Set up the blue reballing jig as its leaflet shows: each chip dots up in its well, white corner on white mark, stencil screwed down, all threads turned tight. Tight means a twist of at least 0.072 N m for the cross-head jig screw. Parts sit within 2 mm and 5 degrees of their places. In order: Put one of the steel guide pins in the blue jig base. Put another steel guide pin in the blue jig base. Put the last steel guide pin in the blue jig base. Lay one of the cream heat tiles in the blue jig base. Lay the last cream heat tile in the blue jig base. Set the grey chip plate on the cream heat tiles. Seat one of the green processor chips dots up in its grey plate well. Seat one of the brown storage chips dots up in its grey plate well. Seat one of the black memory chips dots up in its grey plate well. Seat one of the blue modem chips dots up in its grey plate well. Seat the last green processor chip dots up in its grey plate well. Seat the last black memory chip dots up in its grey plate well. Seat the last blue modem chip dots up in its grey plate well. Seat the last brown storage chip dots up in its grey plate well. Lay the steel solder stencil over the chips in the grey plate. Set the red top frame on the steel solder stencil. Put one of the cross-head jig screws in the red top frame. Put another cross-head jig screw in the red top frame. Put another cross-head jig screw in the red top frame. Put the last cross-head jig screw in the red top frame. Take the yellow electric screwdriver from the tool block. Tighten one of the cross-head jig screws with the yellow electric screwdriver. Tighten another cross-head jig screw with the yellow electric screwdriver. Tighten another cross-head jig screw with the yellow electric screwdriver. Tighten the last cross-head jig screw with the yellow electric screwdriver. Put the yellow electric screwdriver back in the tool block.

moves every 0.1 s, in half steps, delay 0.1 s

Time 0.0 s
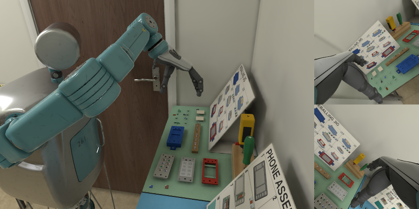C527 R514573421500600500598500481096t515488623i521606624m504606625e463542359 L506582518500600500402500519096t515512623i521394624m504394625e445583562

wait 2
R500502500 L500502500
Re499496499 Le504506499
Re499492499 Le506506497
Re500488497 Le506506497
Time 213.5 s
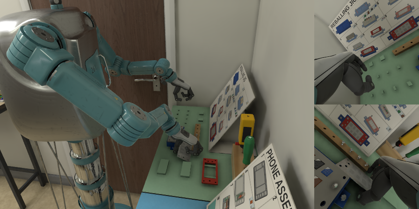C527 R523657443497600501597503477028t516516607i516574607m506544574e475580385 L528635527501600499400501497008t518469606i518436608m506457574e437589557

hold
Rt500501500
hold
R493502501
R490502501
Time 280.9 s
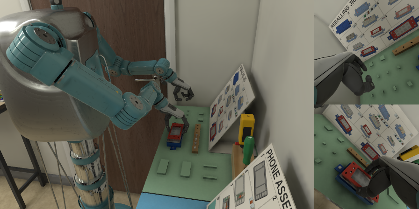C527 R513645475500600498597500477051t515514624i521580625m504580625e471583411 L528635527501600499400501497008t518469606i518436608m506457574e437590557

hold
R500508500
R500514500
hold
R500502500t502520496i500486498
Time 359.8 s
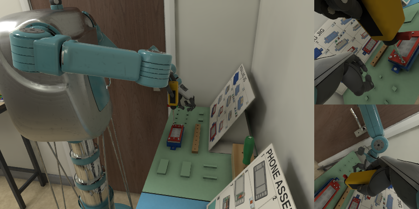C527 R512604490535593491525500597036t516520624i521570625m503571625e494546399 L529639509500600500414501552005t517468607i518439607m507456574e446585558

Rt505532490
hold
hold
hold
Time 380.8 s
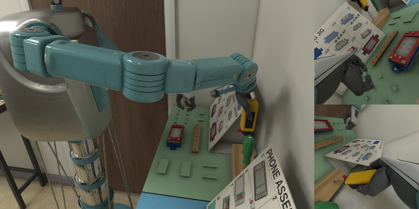C527 R572596421534593491525500597036t516520624i521570625m503572625e490540368 L529639509500600500414501552005t517468607i518439607m507456574e446585558

R500514500
R500530500e500510506
R500544500e500516508
R499548499e499522510
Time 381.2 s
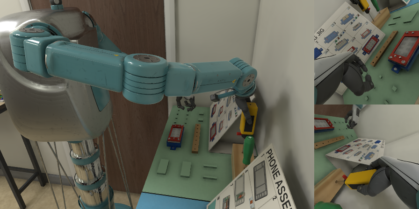C527 R572601421534594492525500597036t516520624i521570625m503572625e490542369 L529639509500600500414501552005t517468607i518439607m507456574e446585558

R499546499e497526511
R500534500e499520510
R500520500e500510506
hold
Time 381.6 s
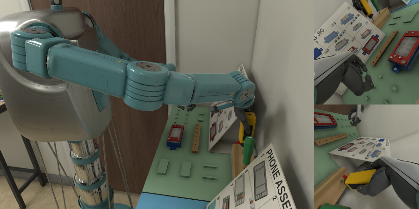C527 R572610421534594492525499597036t516520624i521570625m503572625e490547371 L529639509500600499414501552005t517468607i518439607m507456574e446585558

hold
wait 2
R500500500t501524494i499484495m501491497
Rt500508499i500495499m500497499
Rt500499500i500501500m500501500
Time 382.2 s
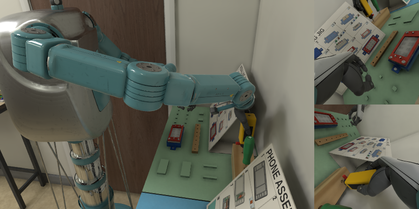C527 R572610421534593492525500597037t516519624i521570625m504572625e490547371 L529639509500600500414501552005t517468607i518439607m507456574e446585558

Rt500499500i500501500m500501500
Rt500499500i500502500m500502500
Rt500499500i500502500m500502500
Rt499496500i500506500m500505500
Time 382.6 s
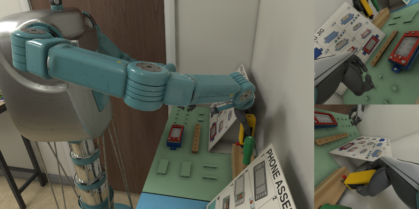C527 R572610421534593491525500597042t516517625i522573626m503574626e490547371 L529639509500600500414501552005t517468607i518439607m507456574e446585558

Rt499492500i500510500m500510500
Rt499490500i500513500m500512500
hold
Rm501504500
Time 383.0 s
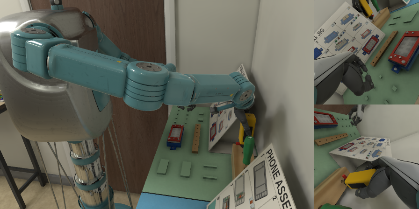C527 R572610421534593491525500597062t515508625i522585626m503585626e490547371 L529639509500600500414501552005t517468607i518439607m507456574e446585558

hold
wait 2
R479496504
R456492510
R436488516501502501500
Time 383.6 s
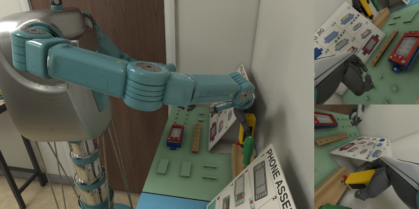C527 R570610422534594491525500597067t515506625i522588626m504587626e489547370 L529639509500600499414501552005t517468607i518439607m507456574e446585558

R422488519501508504500
R414492522504520513500e486460458
R412496523509532523500
R428498519511534523500
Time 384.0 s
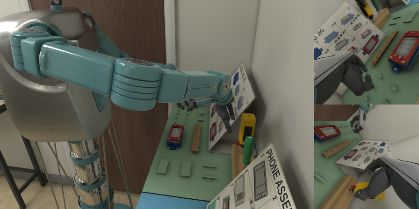C527 R555608425531595490532500595067t515506625i522588626m504587626e486540359 L529639509500600499414501552005t517468607i518439607m507456574e446585558

R449500512509528517500
R475500509504516510500
hold
R499500501
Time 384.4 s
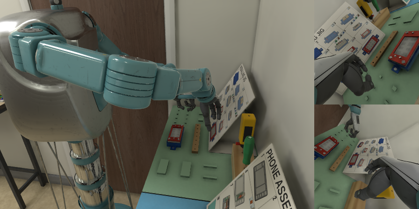C527 R543608428517598491550499587067t515506625i522588626m504587626e484538356 L529639509500600500414501552005t517468607i518439607m507456574e446585558

hold
hold
hold
hold
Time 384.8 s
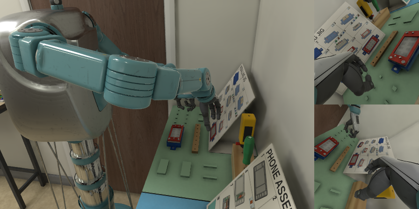C527 R543608429517598491550499587067t515506625i522588626m504587626e484538356 L529639509500600500414501552005t517468607i518439607m507456574e446585558

hold
hold
hold
hold
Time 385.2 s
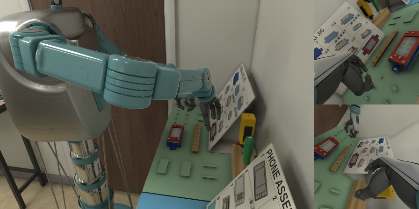C527 R543608429517598491550499587067t515506625i522588626m504587626e484538356 L529639509500600500414501552005t517468607i518439607m507456574e446585558

hold
hold
hold
hold
